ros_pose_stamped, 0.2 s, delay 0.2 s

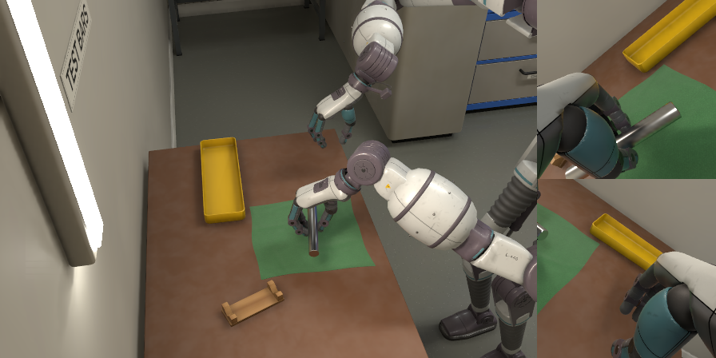R 532 -261 931, 0 0 -100, 98 -18 0, 36, tips 21 29 153, 30 86 154, 6 86 154. L 688 -3 885, 0 -1 -100, -93 37 0, 14, tips 22 -45 152, 30 -80 154, 5 -80 154. Base. Camera 1069 928 1897, -21 -73 -65, -95 31 -4
right_pose: {position: {x: 0.5317, y: -0.2611, z: 0.9305}, orientation: {x: 0.768, y: 0.640, z: 0.001, w: 0.000}}
right_gripper: {position: 0.0362}
right_thumb: {thumb_x: 0.0214, thumb_y: 0.0295, thumb_z: 0.1531}
right_index: {index_x: 0.0297, index_y: 0.0863, index_z: 0.1543}
right_middle: {middle_x: 0.0060, middle_y: 0.0860, middle_z: 0.1541}
left_pose: {position: {x: 0.6880, y: -0.0026, z: 0.8854}, orientation: {x: 0.562, y: -0.827, z: 0.003, w: 0.003}}
left_gripper: {position: 0.0145}
left_thumb: {thumb_x: 0.0220, thumb_y: -0.0452, thumb_z: 0.1524}
left_index: {index_x: 0.0301, index_y: -0.0803, index_z: 0.1542}
left_middle: {middle_x: 0.0054, middle_y: -0.0799, middle_z: 0.1544}
base: {forward: 0.0000, left: 0.0000, turn_left: 0.000}

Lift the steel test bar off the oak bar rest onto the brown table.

right_pose: {position: {x: 0.5311, y: -0.2610, z: 0.9308}, orientation: {x: 0.768, y: 0.640, z: 0.002, w: 0.001}}
right_gripper: {position: 0.0361}
right_thumb: {thumb_x: 0.0216, thumb_y: 0.0294, thumb_z: 0.1531}
right_index: {index_x: 0.0297, index_y: 0.0864, index_z: 0.1542}
right_middle: {middle_x: 0.0060, middle_y: 0.0865, middle_z: 0.1545}
left_pose: {position: {x: 0.6485, y: -0.0306, z: 0.8844}, orientation: {x: 0.636, y: -0.772, z: 0.000, w: 0.002}}
left_gripper: {position: 0.0005}
left_thumb: {thumb_x: 0.0240, thumb_y: -0.0713, thumb_z: 0.1414}
left_index: {index_x: 0.0295, index_y: -0.0632, index_z: 0.1481}
left_middle: {middle_x: 0.0068, middle_y: -0.0678, middle_z: 0.1496}
base: {forward: 0.0000, left: -0.0001, turn_left: 0.000}
